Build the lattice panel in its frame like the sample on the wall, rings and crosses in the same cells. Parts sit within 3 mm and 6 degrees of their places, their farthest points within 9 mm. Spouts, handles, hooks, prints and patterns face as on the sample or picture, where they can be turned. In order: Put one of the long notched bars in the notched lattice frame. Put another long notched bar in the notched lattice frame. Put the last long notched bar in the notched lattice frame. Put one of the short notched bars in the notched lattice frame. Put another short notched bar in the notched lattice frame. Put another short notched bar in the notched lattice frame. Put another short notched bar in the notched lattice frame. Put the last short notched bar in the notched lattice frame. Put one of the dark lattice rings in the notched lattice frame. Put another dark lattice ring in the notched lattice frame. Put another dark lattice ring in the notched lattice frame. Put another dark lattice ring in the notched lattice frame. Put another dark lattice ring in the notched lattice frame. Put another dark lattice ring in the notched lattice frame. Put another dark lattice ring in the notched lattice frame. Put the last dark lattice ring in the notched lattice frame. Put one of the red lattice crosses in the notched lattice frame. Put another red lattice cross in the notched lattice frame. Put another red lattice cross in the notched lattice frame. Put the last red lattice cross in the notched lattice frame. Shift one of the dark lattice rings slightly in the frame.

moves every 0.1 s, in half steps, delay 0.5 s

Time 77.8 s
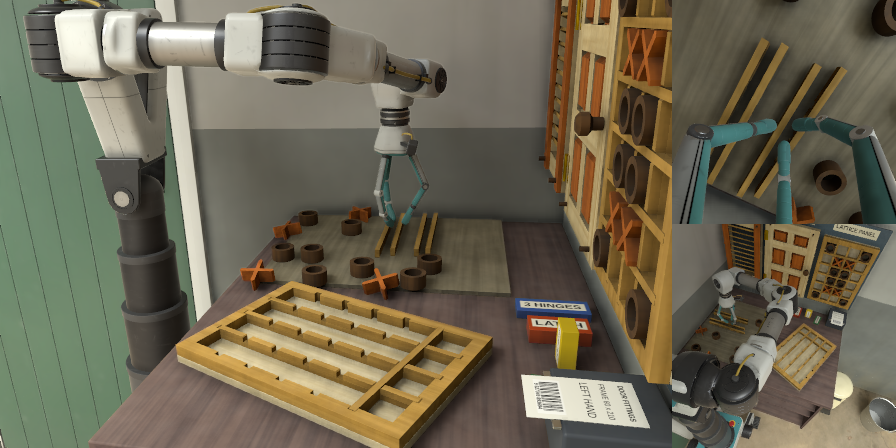C519 R527604546500600500402500521022t500483699i515509700m485509699e483511472

R495528504
R497530505
R498528504
R498522501
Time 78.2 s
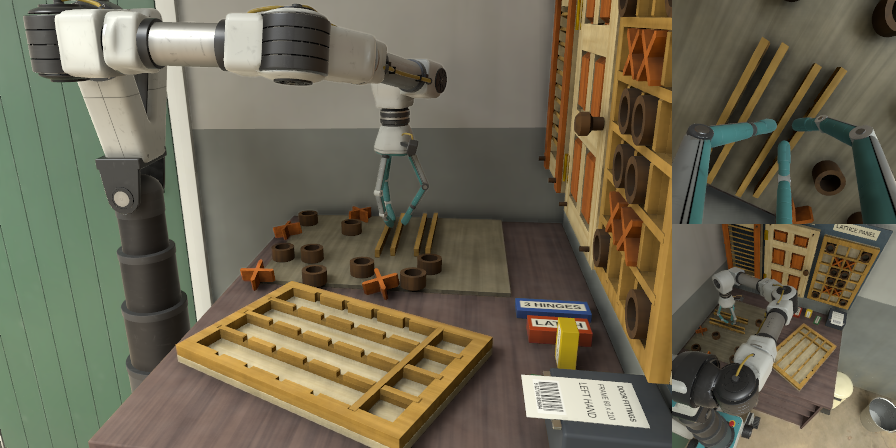C519 R527605546500600500402500520022t500483699i515509700m485509699e483511472

R498514501
R498506501
hold
Rt500502500i497498500m502499500
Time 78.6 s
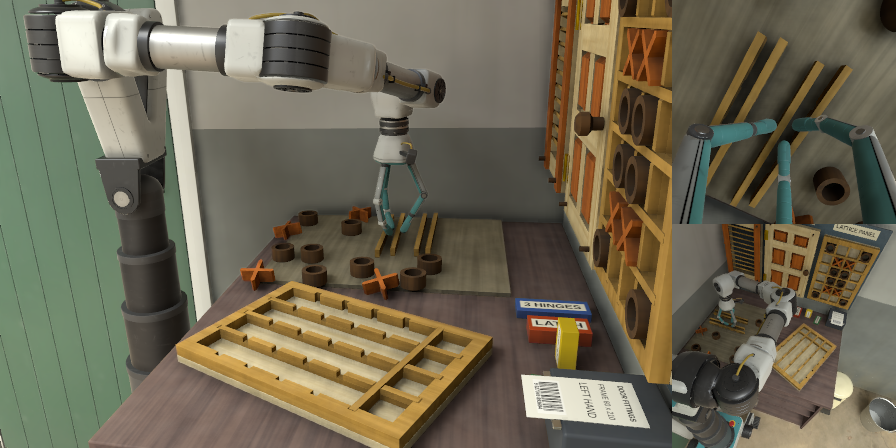C519 R526610547500600500402500520022t500483699i515509700m485509699e483514472

Rt500504500i495497500m504498500
Rm504498500
Rt500504501i497498500m504498500
Rt500501500i496498499m503498499
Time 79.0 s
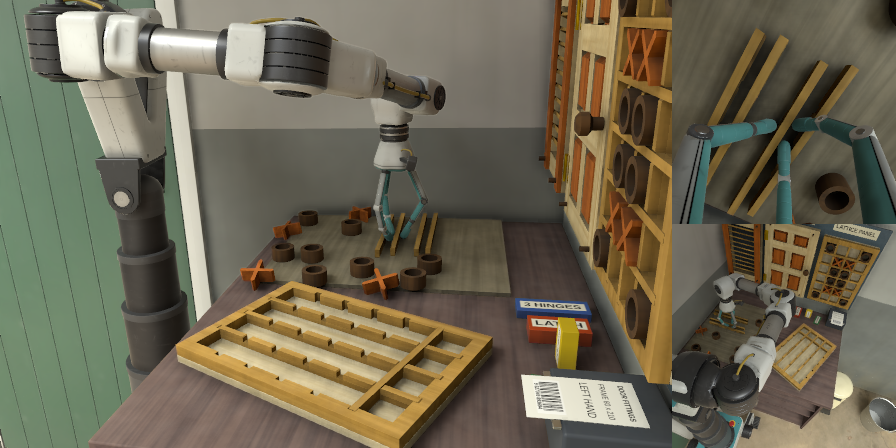C519 R526612547500600500402500520022t500483699i515509700m485509699e483516473

Rt500505498i492495496m507495497
Rt500509496i487492494m511493495
Rt500510496i490493496
R498496501t500512496i493493497m507493497
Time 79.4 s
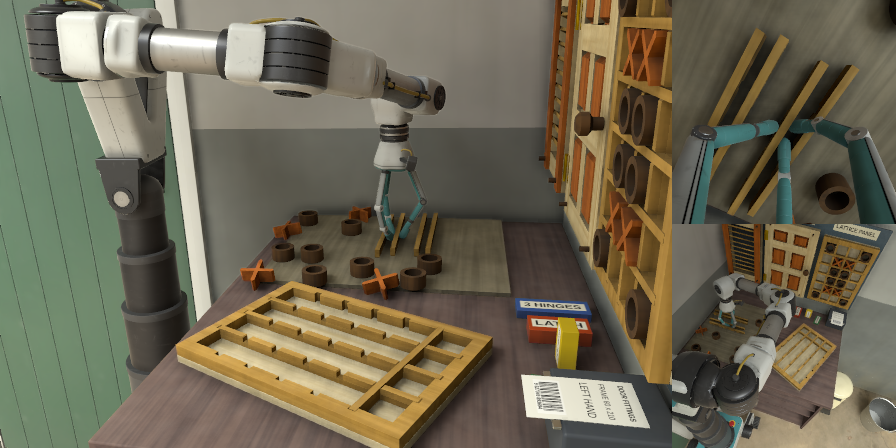C519 R526612547500600500402500520014t500486699i511507700m489507699e483516473

R498482501i495492498
R498466501i495491497m506492497
R497440503t500510497
R497424503
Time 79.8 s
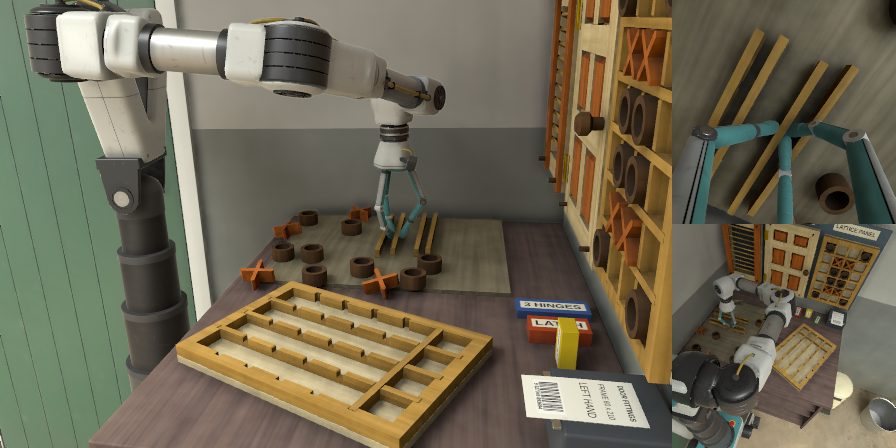C519 R527612547500600500402500520006t500487699i505505697m494505698e483516473

R498420504
R497432503i496491497m505492497
R500456503i491493496m508494496
R498478501
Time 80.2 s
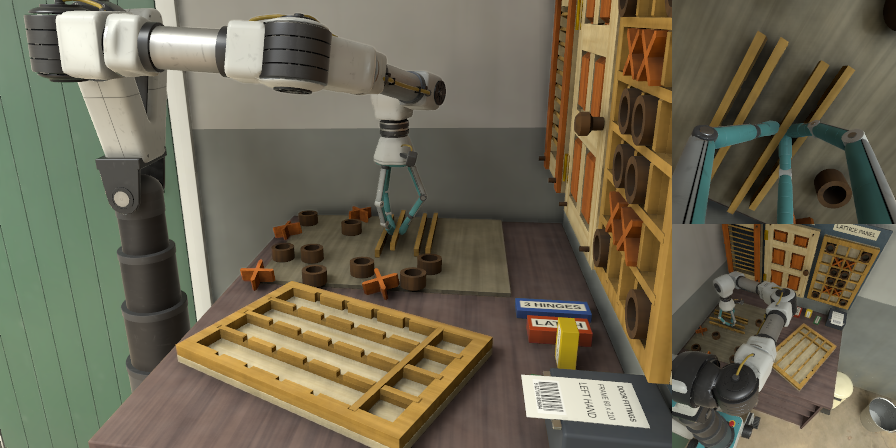C519 R526609546500600500402500520006t500488699i505505698m494505698e483514472

hold
hold
hold
hold
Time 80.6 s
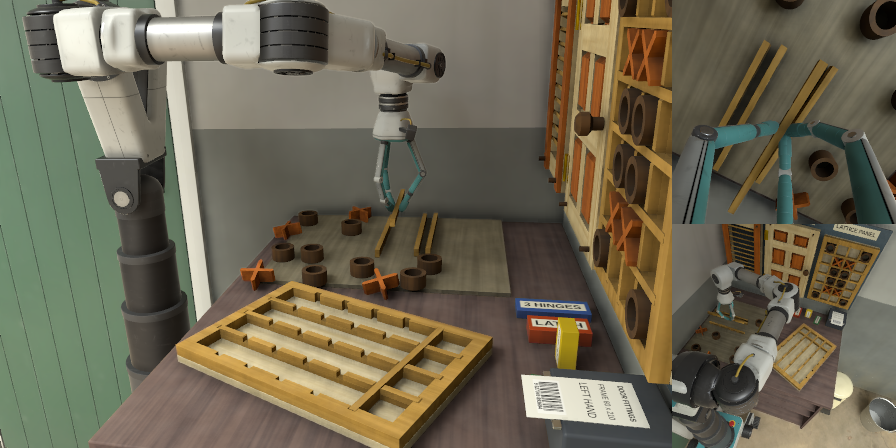C519 R526596547500600500402500520006t500487699i505505698m494505698e482508471

hold
R498500501
hold
hold
hold
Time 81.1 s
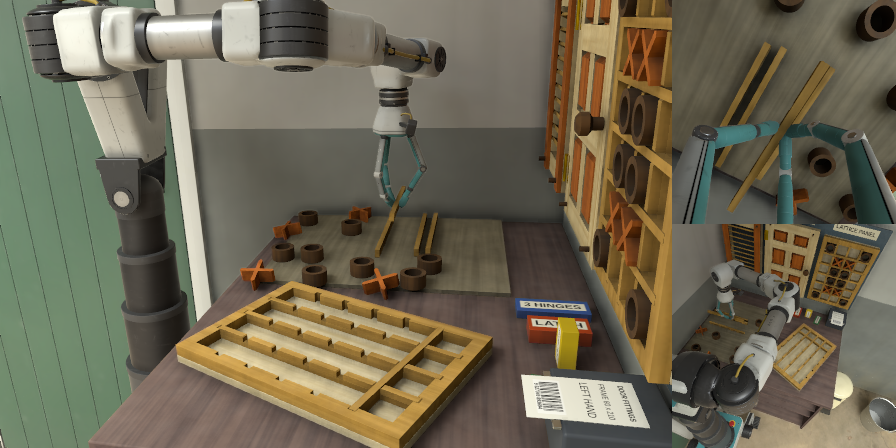C519 R526595546500600500402500520005t500487699i505505698m495505697e482506471

R496484488
R491470469500502500500
R484464436502504499500
R476472406500508497500
R473482383500510497500
R470490376499510498500e447486392
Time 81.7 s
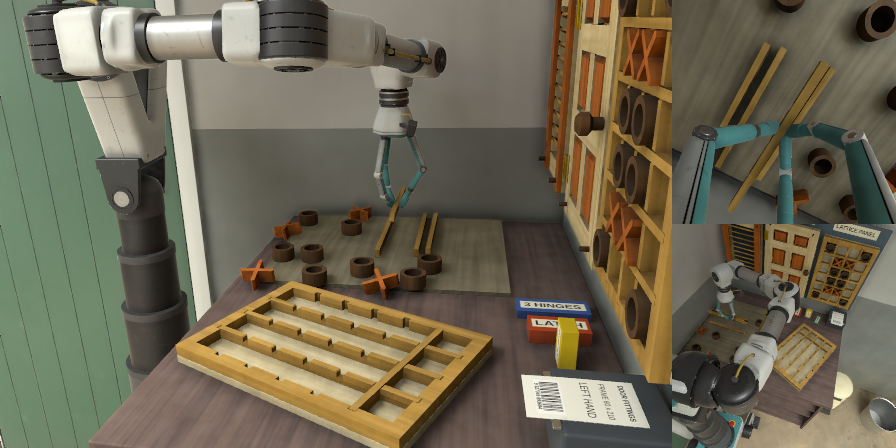C519 R526595546500600500402500520005t500487699i505505698m495505697e482506471

R470496373500512500500i492491496m508493496e438490394
R470498373500512500500e433492397
R470500373499514498500
R470496373499514498500
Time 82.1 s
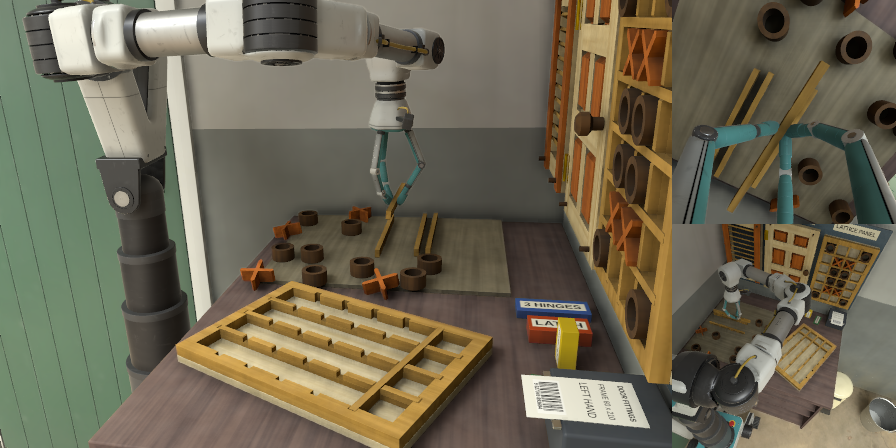C519 R524590534501600500403501523005t500487699i505505698m495505697e479503460

R470496373499514498500
R469498371500514497500
R469498371500514497500
R469498371500516497500
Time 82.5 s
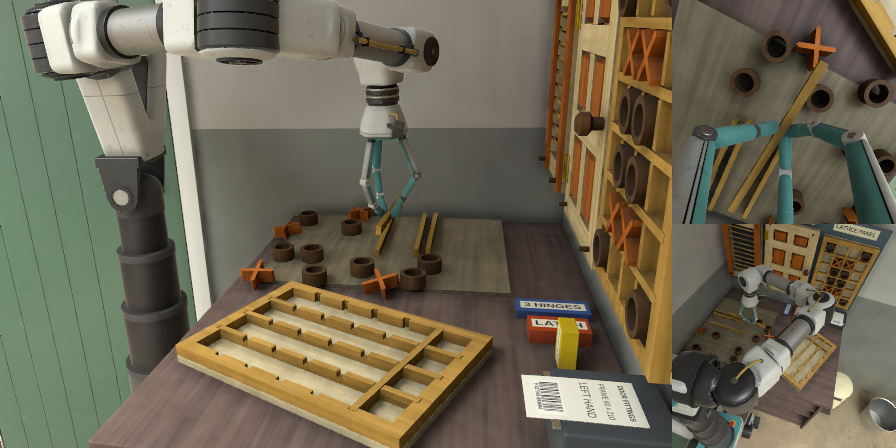C519 R519590511502600501405502530005t500487699i505505698m495505697e468501441

R470498373499516498500e405502435
R470498373499516498500e405502443
R470498373499514498500e406502450
R470496373500514497500e404508454
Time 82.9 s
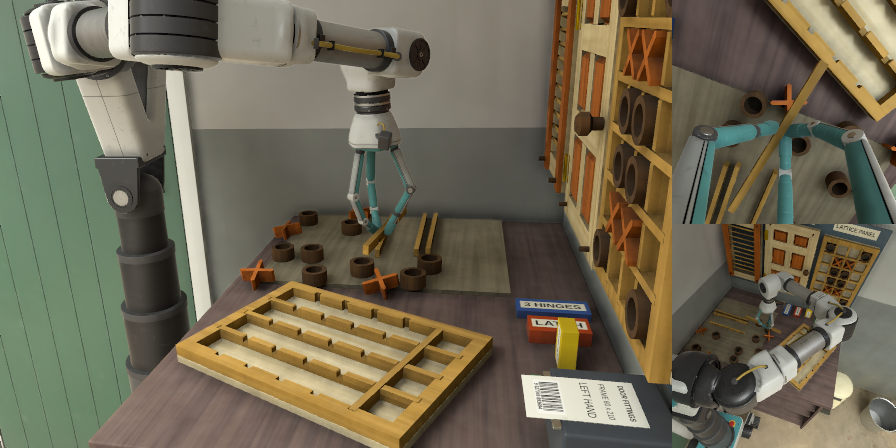C519 R514589487504600501408504538005t500487699i505505698m495505697e453501424

R470496373500512497500e408510461
R470498373500512497500e410508467
R471510374499512498500
R472522379499512498500
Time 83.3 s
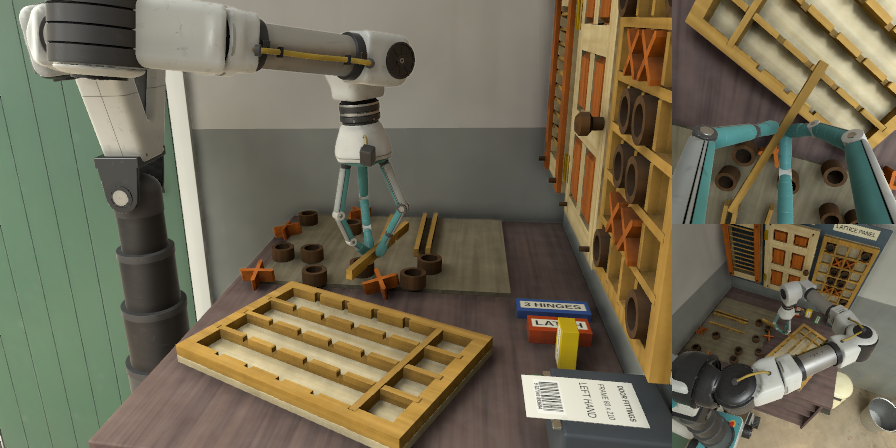C519 R509590463506600500412505547005t500487699i505505698m495505697e436502412

R476548399500510500500m507492497
R481566425
R489568458499504498500
R495554481
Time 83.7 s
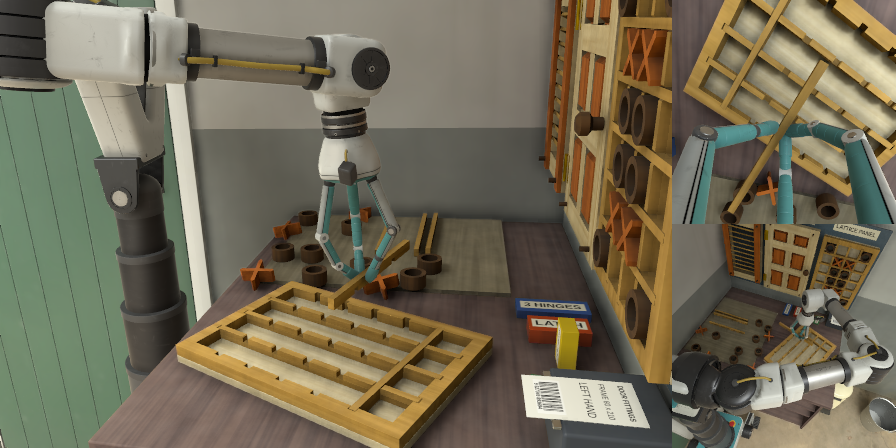C519 R504590440507600501416506554005t500487699i505505698m495505697e419503405

R497530497
hold
hold
hold
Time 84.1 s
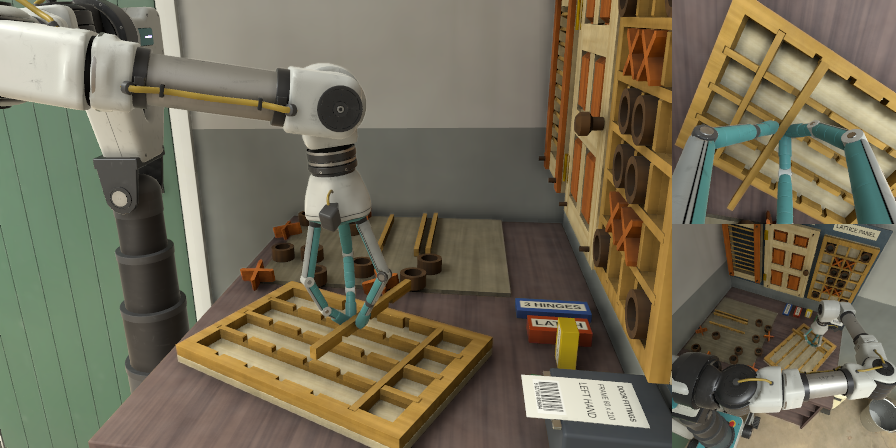C519 R500597424507600501419505558005t500487699i505505698m494505698e410506402

hold
hold
hold
R498494504502500499500
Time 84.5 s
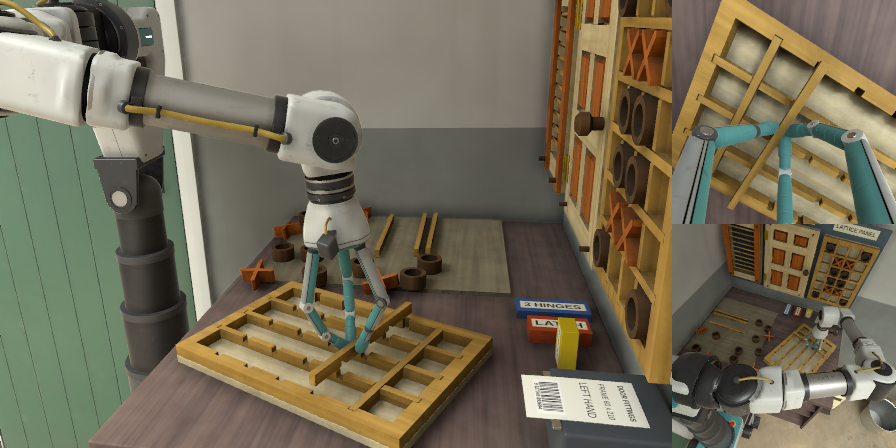C519 R499605421508600500420507559005t500487699i505505698m494505698e409508402

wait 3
R497502503
R497506503
R496510501
R497512503500498500500i493491496m508493496
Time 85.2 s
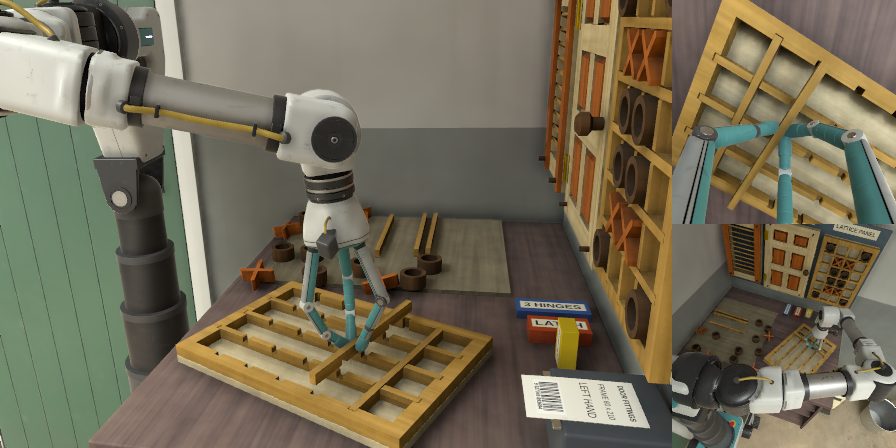C519 R499604421509600501420507559005t500487699i505505698m494505698e409508402

R497510503
R500508503
R500506503
R498506504
hold
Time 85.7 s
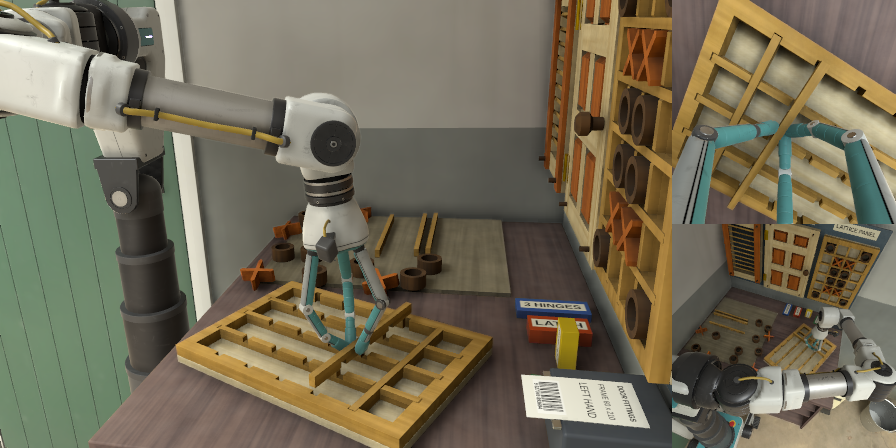C519 R499606421509600501420507559005t500487699i505505698m494505698e409508402

R497502503
hold
hold
hold
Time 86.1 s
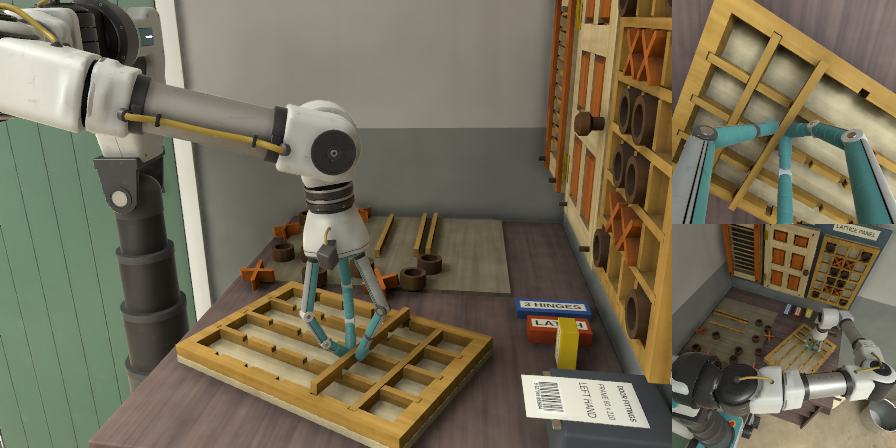C519 R499608421509600501419506558005t500487699i505505698m495505698e410509402

Rt500505498i497495498m504496498
Rt500501500i500500501m500500501
Rt500499500i501501500m499501500
Rt500499500i501501500m498501500
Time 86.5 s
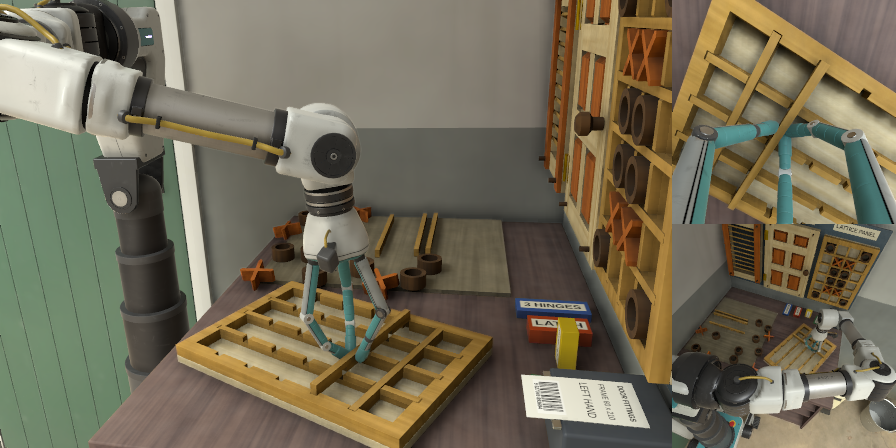C519 R499608421509600501419507558005t500487699i505504698m495505698e410509402

Rt500498499i502500499
Rt500499500
R498490504t500496500i506502500m495502500
R498478504500500503500i508503502m493503501
R506470508499500506500t500498500i507503502m493503501
R519468518499500511500i505502501
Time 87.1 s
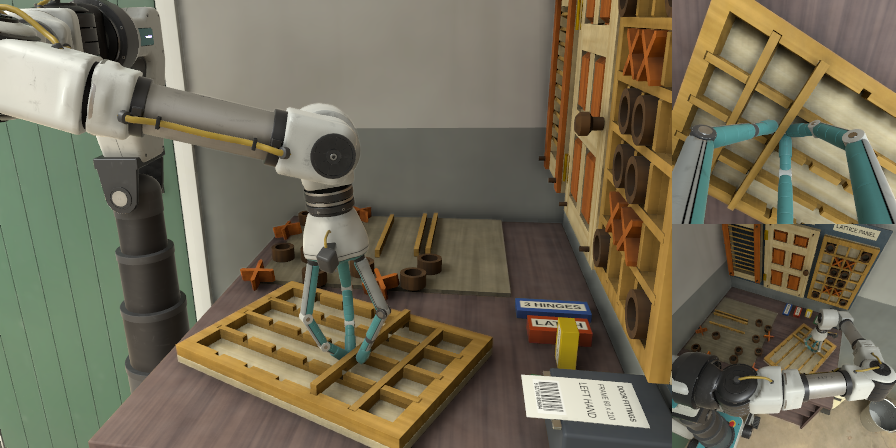C519 R499609421509600501419506558009t500485699i506506698m493506698e410509402

R527476527497500512500t500504501i497498501m502498501
R529486530499502511500i497498501m502498501e557492516
R522494524499502508500t500505500i496497500m503498500
Rt500506500i495497500m504497500
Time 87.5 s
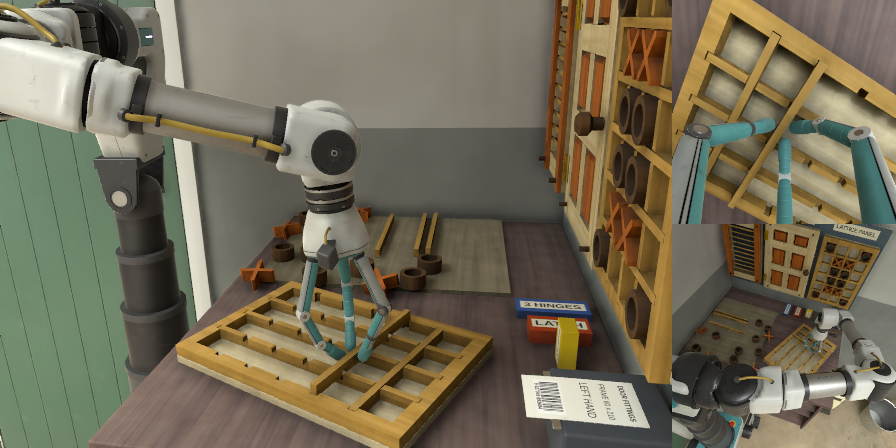C519 R499607421508600501419506558020t500481699i513508698m487508698e410509402

R502498506t500506500i495497500m504497500
Rt500505500i495497500m504498500
Rt500506500i495497500m504498500
Rt500506500i495497500m504498500
